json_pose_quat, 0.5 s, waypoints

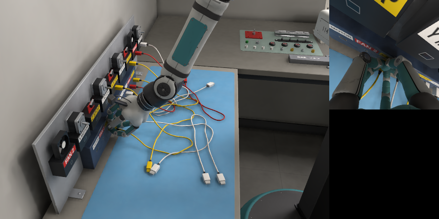R 789 -88 55, 69 -22 -69, -53 -80 -28, 6, tips 0 -9 139, 1 0 135, 7 8 139, -2 13 141, -10 -10 141. Camera 722 708 688, -10 -80 -59, -99 14 -1
{"arm": {"position": [0.789, -0.088, 0.055], "rotation": [0.020, -0.863, 0.314, -0.396], "gripper": 0.006, "thumb": [0.000, -0.009, 0.139], "index": [0.001, 0.000, 0.135], "middle": [0.007, 0.008, 0.139], "ring": [-0.002, 0.013, 0.141], "little": [-0.010, -0.010, 0.141]}}

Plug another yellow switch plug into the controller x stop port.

{"arm": {"position": [0.788, -0.087, 0.055], "gripper": 0.021, "thumb": [0.000, -0.014, 0.145], "index": [0.014, -0.005, 0.144], "middle": [0.011, 0.016, 0.144], "ring": [-0.010, 0.014, 0.144], "little": [-0.017, -0.005, 0.145]}}
